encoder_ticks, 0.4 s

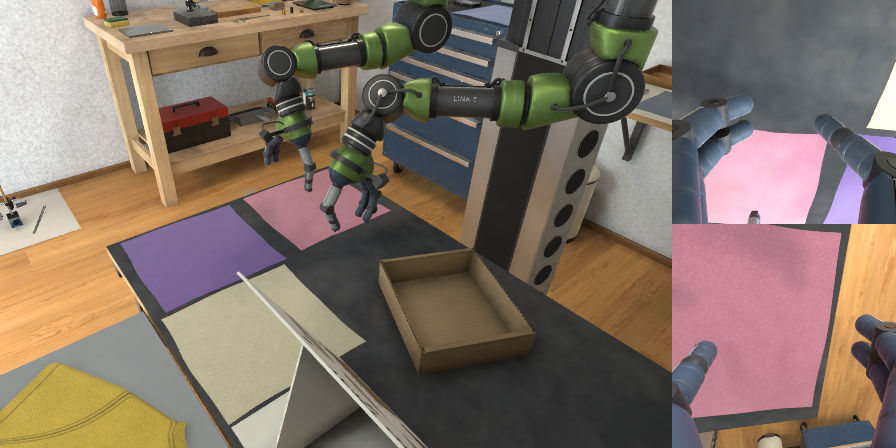R joints 9 -6 93 28 -98 67, 412 -244 77, 6 -16 -99, 25 -95 17, 112, tips 0 -65 146, 12 64 147, -12 63 147. L joints -43 -6 93 -34 -63 -122, 402 0 88, 0 0 -100, 99 11 0, 50, tips 0 34 145, 12 -33 147, -12 -33 147. Torso joints 820. Base. Camera 826 645 617, -43 -70 -58, -86 51 1
2156,1980,3105,2370,931,2807,112,0,-65,146,12,64,147,-12,63,147,1563,1980,3108,1666,1334,662,50,0,34,145,12,-33,147,-12,-33,147,820,0,0,2048

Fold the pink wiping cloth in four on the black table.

2228,1973,3091,2430,1001,2925,97,0,-56,146,12,56,147,-12,54,147,1507,2007,3059,1642,1322,729,49,0,34,145,12,-33,146,-12,-32,147,820,0,0,2048
